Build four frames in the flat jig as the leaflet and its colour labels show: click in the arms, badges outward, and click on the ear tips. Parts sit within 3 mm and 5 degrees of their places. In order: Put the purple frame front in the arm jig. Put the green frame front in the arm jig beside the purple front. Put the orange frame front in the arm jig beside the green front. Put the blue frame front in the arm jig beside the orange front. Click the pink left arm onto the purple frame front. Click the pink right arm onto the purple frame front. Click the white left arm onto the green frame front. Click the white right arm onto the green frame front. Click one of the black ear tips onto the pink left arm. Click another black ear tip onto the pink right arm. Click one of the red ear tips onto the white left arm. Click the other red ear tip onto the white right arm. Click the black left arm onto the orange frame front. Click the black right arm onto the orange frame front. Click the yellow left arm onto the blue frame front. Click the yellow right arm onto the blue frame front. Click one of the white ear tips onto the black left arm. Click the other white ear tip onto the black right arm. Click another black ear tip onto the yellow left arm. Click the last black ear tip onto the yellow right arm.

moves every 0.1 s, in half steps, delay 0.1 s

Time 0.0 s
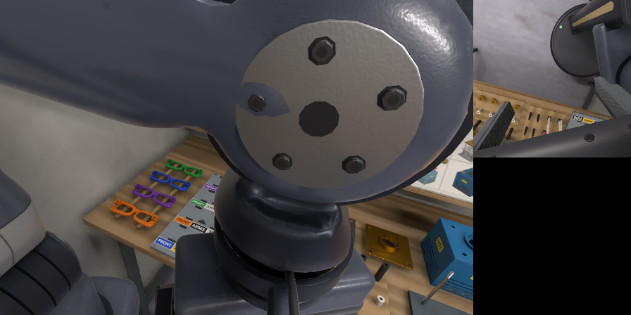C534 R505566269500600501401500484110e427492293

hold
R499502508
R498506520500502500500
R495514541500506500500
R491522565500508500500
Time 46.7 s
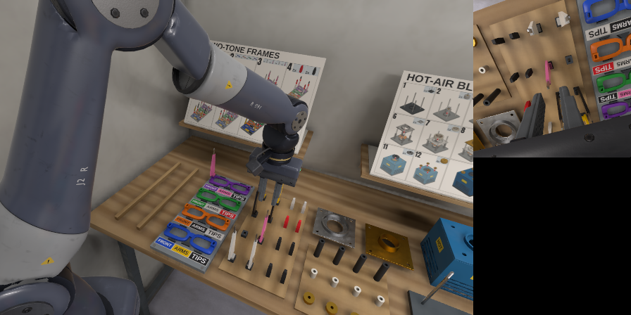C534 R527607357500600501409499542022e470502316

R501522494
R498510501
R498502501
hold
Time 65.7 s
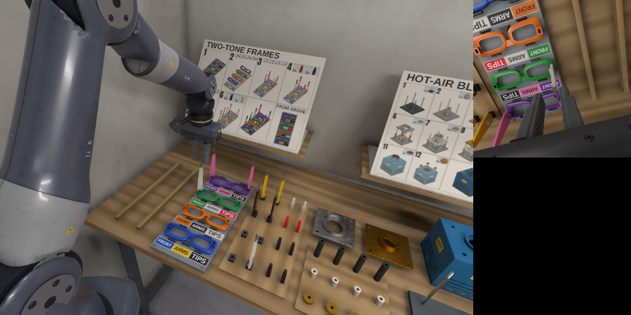C534 R482607401500600501409500541022e453505334

R542488426
R552498412
R555500407
R554502405
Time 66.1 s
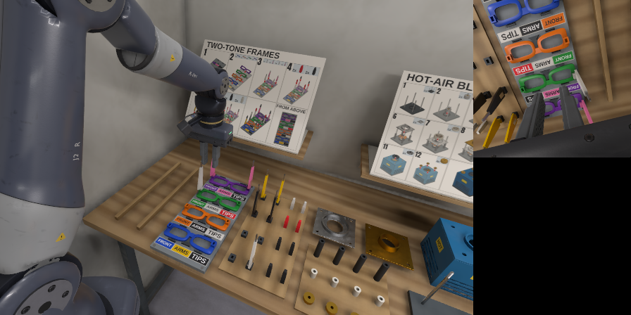C534 R490603386500600501409499541022e454500324

R554502405
R556500404
R556500404
R556500404
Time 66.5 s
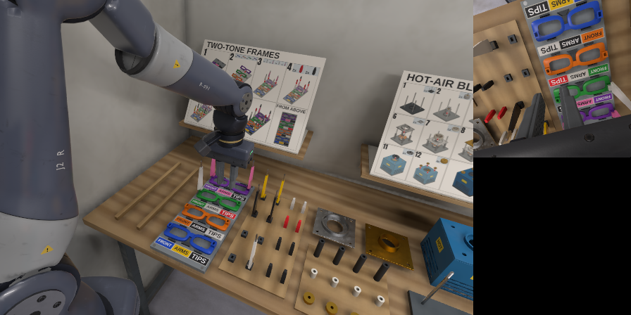C534 R502604366500600501409499541022e456497314

R554502405
R552502412
R546506420
R534520443
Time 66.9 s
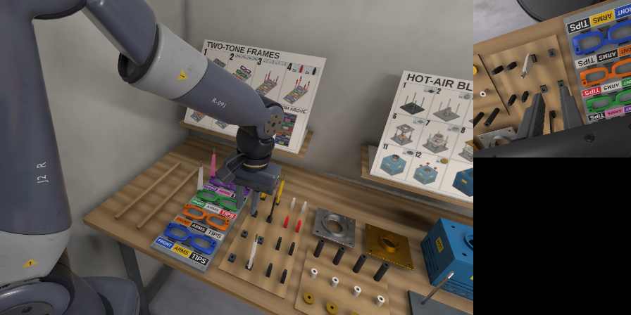C534 R514604345500600502409499541022e458496306

R520534465
R508532485
R502522496
R500510500
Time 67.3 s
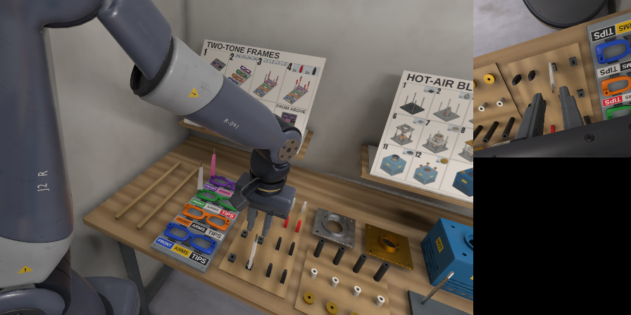C534 R519610336500600501409499541022e463497305

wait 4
R498500501
hold
R498500501
hold
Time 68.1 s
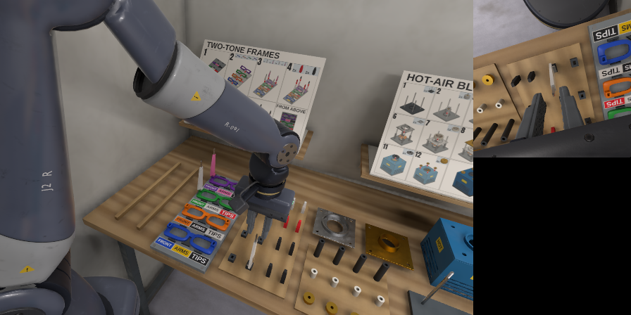C534 R519611337500600501409500541022e463498306

hold
R498508501498502501500
R498520501
R498538501
R498550501
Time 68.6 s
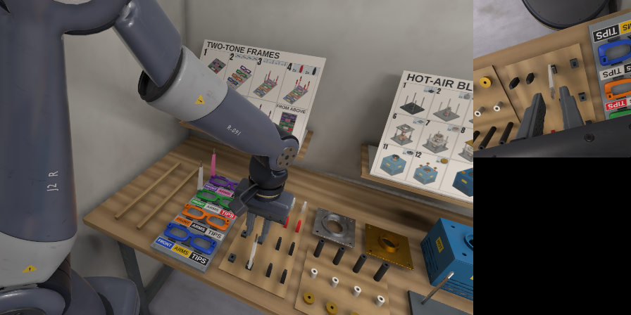C534 R519613337499600500409499542022e465498307

R498546501
R500534500
R500524500
R499516498
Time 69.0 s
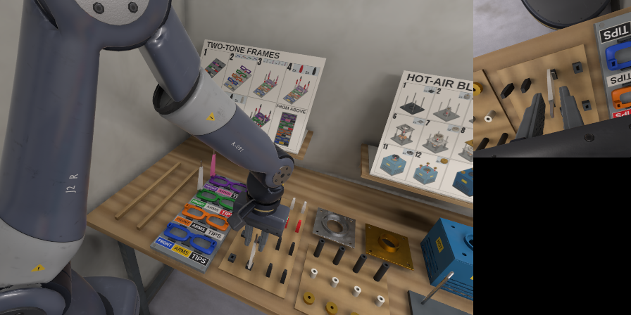C534 R519623337499600500409499542022e471501310

R499508498
hold
hold
R498498501500500500478
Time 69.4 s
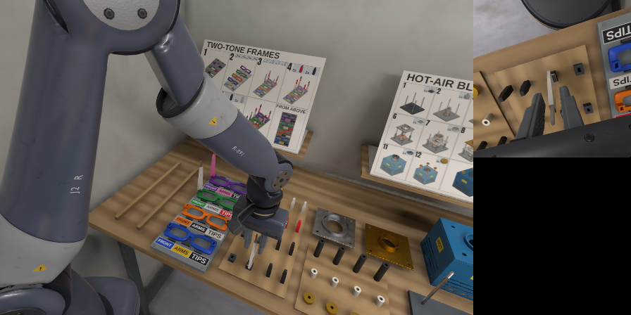C534 R519625337500600500409499542022e472502311

hold
hold
hold
hold
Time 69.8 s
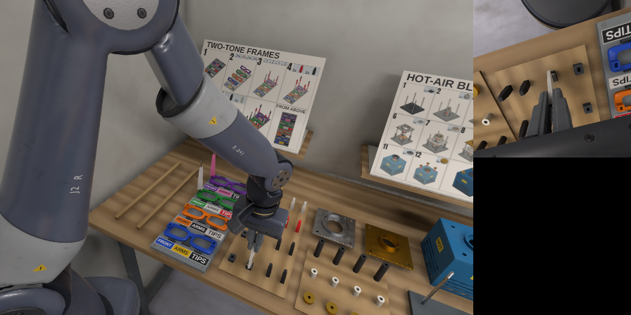C534 R519625337500600500409500542005e472502311

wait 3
R499486498
R498472501
R497458515
R495452535
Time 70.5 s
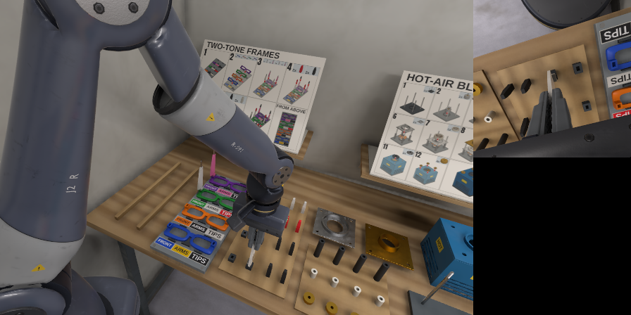C534 R519622337500600500409500542005e470501310

R493460563
R491474589
R489482603
R488484607
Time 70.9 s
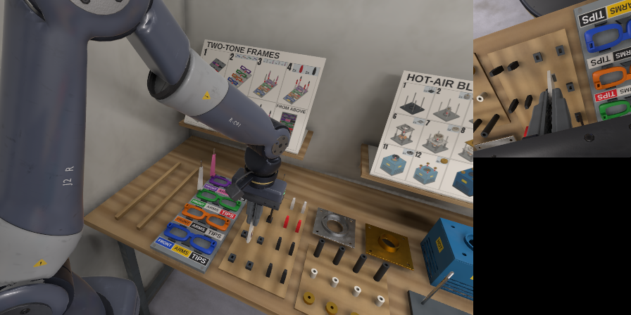C534 R517614350500600500409500542004e466500313

R488484607503498500500
R488486607
R488494598
R490504581
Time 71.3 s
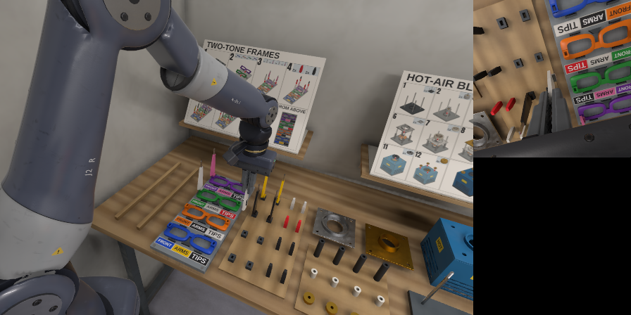C534 R515611371500600500409499541004e467504324

R493522558
R496540532
R497538513
R500522503
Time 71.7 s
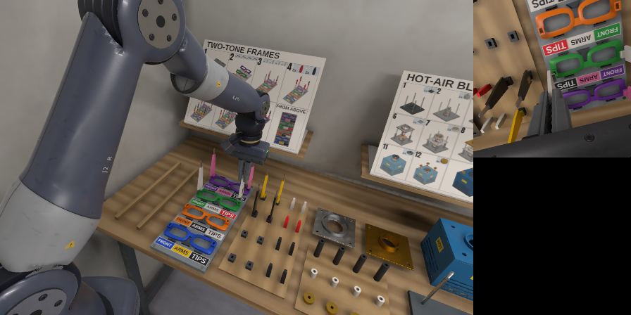C534 R513615387499600500409499541004e469510333

R500508497
R500502497
hold
hold
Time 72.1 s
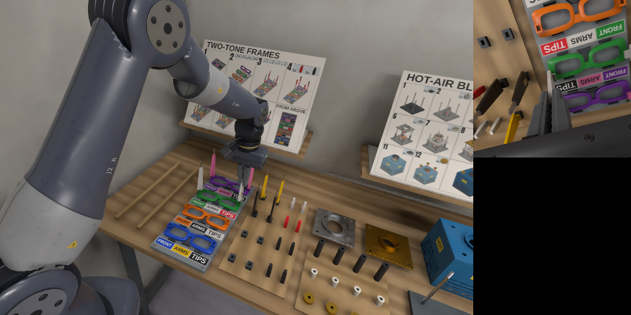C534 R513618388499600501409499541004e470511334

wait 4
R499506498
R497512500
R498518501
R500520500
R499526498
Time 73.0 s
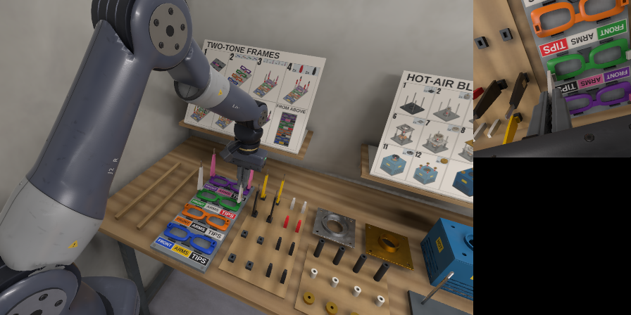C534 R513620388499600501409499541004e471512335

R499528498
R499530498
R499528498500500500500
R499520498
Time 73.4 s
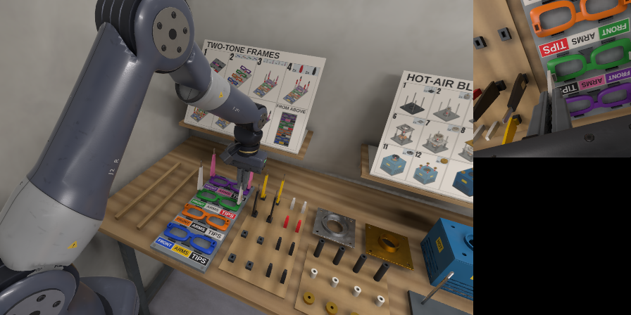C534 R513622388499600501409499541005e472513336

R499510498
R499502498
R500494497
R500492497
